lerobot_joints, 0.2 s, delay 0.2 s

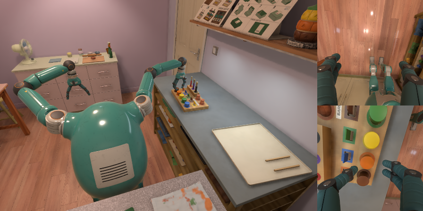R joints 125 48 98 63 79 100 -4, 428 -654 106, -2 4 -100, -16 99 4, 54, tips 0 -36 146, 12 35 147, -12 35 147. L joints 127 68 -72 102 -71 100 -26, 494 163 149, 0 0 -100, 0 -100 0, 126, tips 0 75 145, 12 -74 147, -12 -74 147. Torso joints 361. Base. Camera -721 -30 796, 77 -29 -56, -35 -94 1
{"right_j1.pos": 125.5, "right_j2.pos": 48.3, "right_j3.pos": 98.1, "right_j4.pos": 62.8, "right_j5.pos": 78.8, "right_j6.pos": 100.0, "right_j7.pos": -3.8, "right_grip.pos": 43, "right_thumb_x.pos": 0.0, "right_thumb_y.pos": -36.2, "right_thumb_z.pos": 145.7, "right_index_x.pos": 11.5, "right_index_y.pos": 35.0, "right_index_z.pos": 146.7, "right_middle_x.pos": -11.5, "right_middle_y.pos": 35.0, "right_middle_z.pos": 146.8, "left_j1.pos": 126.9, "left_j2.pos": 68.3, "left_j3.pos": -71.7, "left_j4.pos": 101.8, "left_j5.pos": -70.9, "left_j6.pos": 100.1, "left_j7.pos": -25.6, "left_grip.pos": 100, "left_thumb_x.pos": 0.0, "left_thumb_y.pos": 75.1, "left_thumb_z.pos": 145.4, "left_index_x.pos": 11.5, "left_index_y.pos": -74.1, "left_index_z.pos": 146.5, "left_middle_x.pos": -11.5, "left_middle_y.pos": -74.1, "left_middle_z.pos": 146.5, "t1.pos": 361.0, "forward.pos": 0.0, "left.pos": 0.0, "turn_left.pos": 0.0}

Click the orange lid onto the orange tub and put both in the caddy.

{"right_j1.pos": 138.4, "right_j2.pos": 37.7, "right_j3.pos": 94.3, "right_j4.pos": 80.2, "right_j5.pos": 67.1, "right_j6.pos": 99.8, "right_j7.pos": -9.8, "right_grip.pos": 47, "right_thumb_x.pos": 0.0, "right_thumb_y.pos": -39.0, "right_thumb_z.pos": 145.7, "right_index_x.pos": 11.5, "right_index_y.pos": 38.1, "right_index_z.pos": 146.7, "right_middle_x.pos": -11.5, "right_middle_y.pos": 38.1, "right_middle_z.pos": 146.7, "left_j1.pos": 126.9, "left_j2.pos": 68.3, "left_j3.pos": -71.7, "left_j4.pos": 101.8, "left_j5.pos": -71.0, "left_j6.pos": 100.0, "left_j7.pos": -25.6, "left_grip.pos": 100, "left_thumb_x.pos": 0.0, "left_thumb_y.pos": 75.2, "left_thumb_z.pos": 145.4, "left_index_x.pos": 11.5, "left_index_y.pos": -74.1, "left_index_z.pos": 146.5, "left_middle_x.pos": -11.5, "left_middle_y.pos": -74.1, "left_middle_z.pos": 146.5, "t1.pos": 361.3, "forward.pos": 0.0, "left.pos": 0.1, "turn_left.pos": 0.0}
